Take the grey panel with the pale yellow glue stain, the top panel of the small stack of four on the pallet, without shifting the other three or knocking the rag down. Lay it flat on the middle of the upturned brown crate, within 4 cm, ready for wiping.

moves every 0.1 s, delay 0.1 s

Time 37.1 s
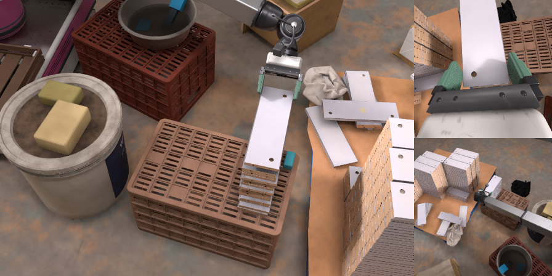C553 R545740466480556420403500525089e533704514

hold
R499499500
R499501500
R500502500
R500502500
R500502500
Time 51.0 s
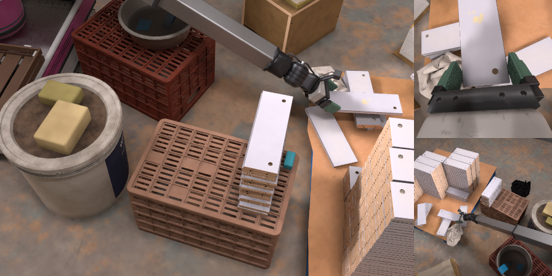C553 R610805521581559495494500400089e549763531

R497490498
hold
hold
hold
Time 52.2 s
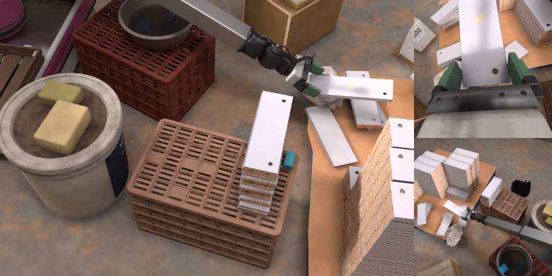C553 R589780518587542475472501404089e527749536

R475461496499511497500
R472457496499513498500
R468454495500514499500
R466453494500514500500
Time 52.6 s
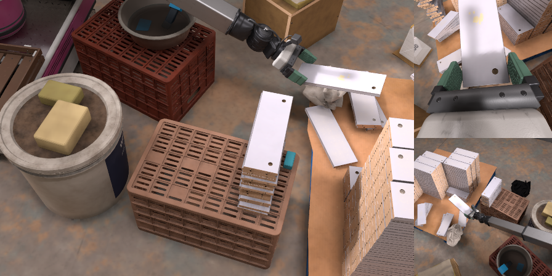C553 R577764516582539458454501411089e517736543

R465454493500515501500
R464457492501515503500
R463458490502515504500
R461462489503516504500
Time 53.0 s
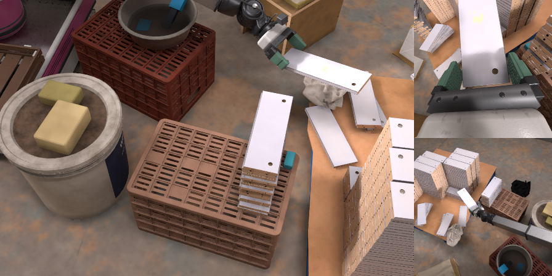C553 R562746513569544442436500423089e507717548

R460466488503517504500
R460472486503518503500
R461478485504518502500
R462483484503518501500
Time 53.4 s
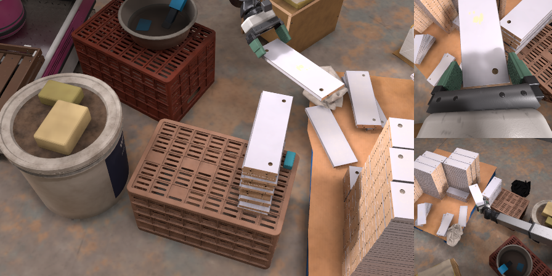C553 R545733508549551429418499443089e499701549

R463488483502518500500
R464492482501518499500
R465496481500518499500
R467500480499519498500
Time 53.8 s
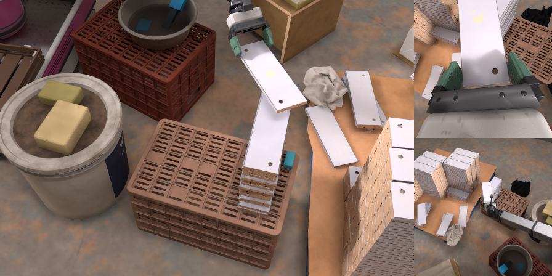C553 R529729501528555421406500467089e493695547

R468504480499519497500
R469509479498518496500
R470515476497518496500
R471523473497517497500
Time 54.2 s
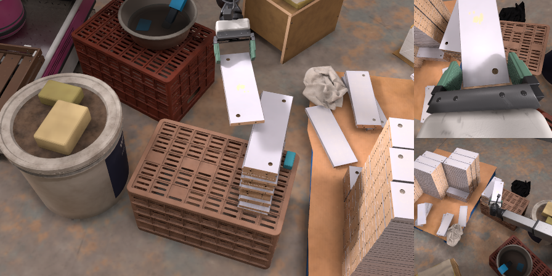C553 R515733492507553415400505494089e490697542

R475530472497516497500
R480537472498514498500
R486542473499511499500
R492545475501508500500
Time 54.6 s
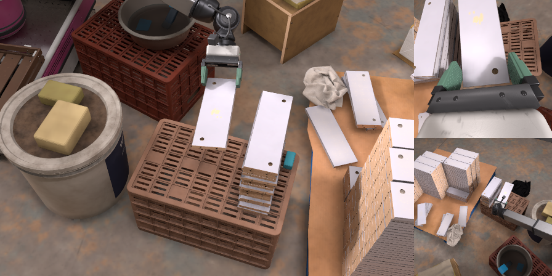C553 R506748480490551415402508517089e489711532

R496547477502506501500
R500547479503504501500
R503546482503502502500
R504541484503501502500
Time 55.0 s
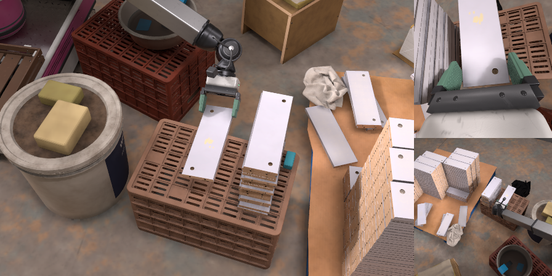C553 R504769470482554418403506525089e492729521

R504538487503500502500
R504533490503500501500
R504527494503500501500
R503522496502500502500
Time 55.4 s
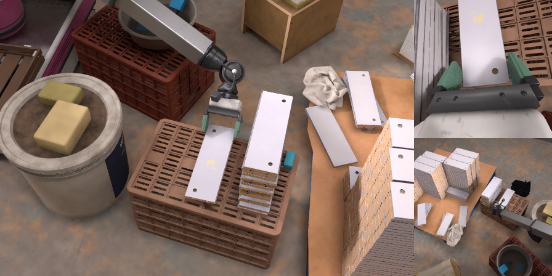C553 R506785465480558421403503526089e495744514

R502515498
R500506499
hold
hold
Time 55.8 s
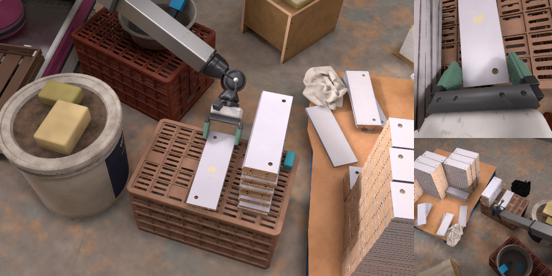C553 R507791464480559422403501526089e497750512

R500497500
R500498500499499501500
R500500500
R500501500
R500502500
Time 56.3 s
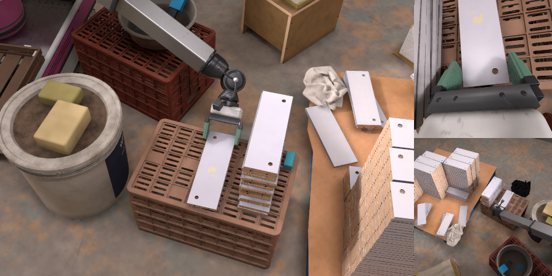C553 R507792464480559422403500525089e497750512

R500502500
R500502500
R500502500
R499502500
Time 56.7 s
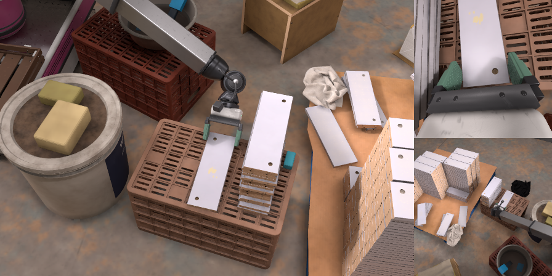C553 R507793464480559421403500525089e497752512

R500498500
hold
hold
R499498500
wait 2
R500498500500501500510
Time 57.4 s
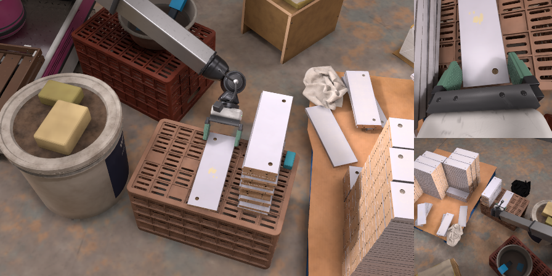C553 R507793464480558421403500525089e497752512

hold
hold
R499499500
hold
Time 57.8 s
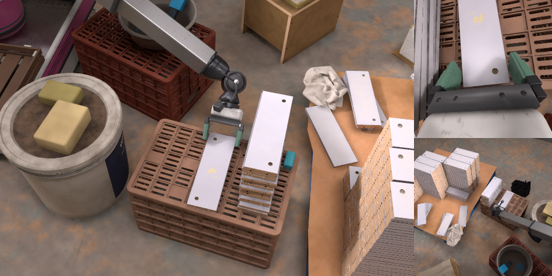C553 R507793464479558422403500525094e497752512

hold
R500496500500499499500
R500489501
R500481504499500498500
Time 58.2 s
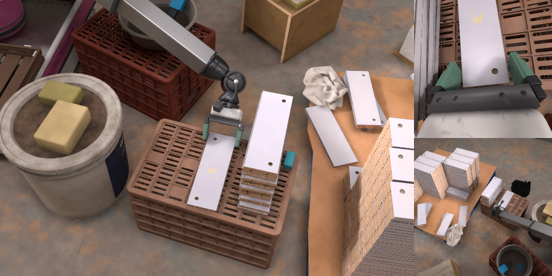C553 R507793464480558421403500525094e497752512

R500474512
R499469519
R497467527
R496468532
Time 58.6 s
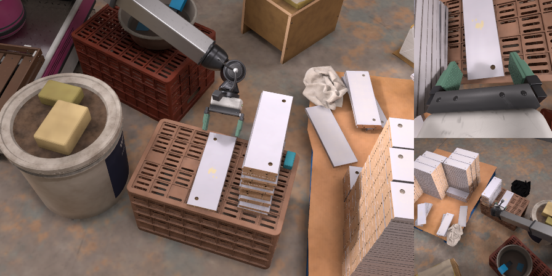C553 R507783469481558421403502525094e496743517

R497471535
R498474534
R497479531
R497484527
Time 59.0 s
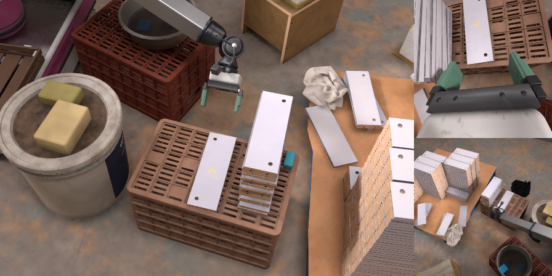C553 R506771484481558421403502525094e494732531

R498488519
R499492511
R499496505
hold
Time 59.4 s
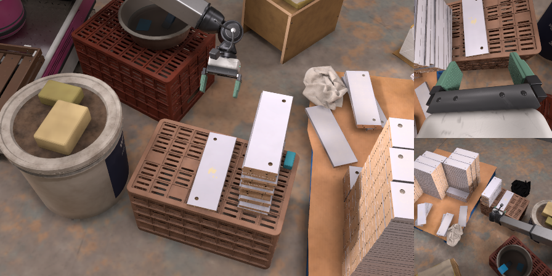C553 R505766492481558421403502525094e493727539

R500498500
hold
hold
hold
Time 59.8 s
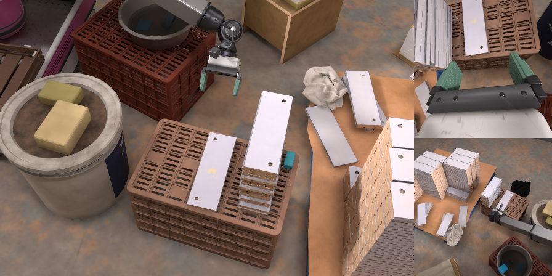C553 R505766493481558421403502525094e493727539

hold
hold
hold
hold
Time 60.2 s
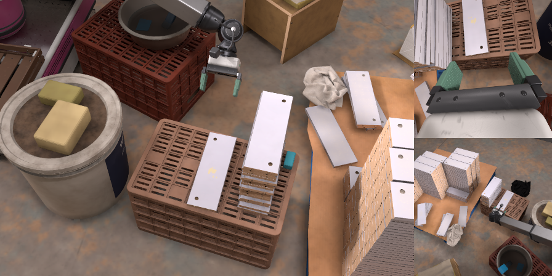C553 R505766493481558421403502525094e493727539

done
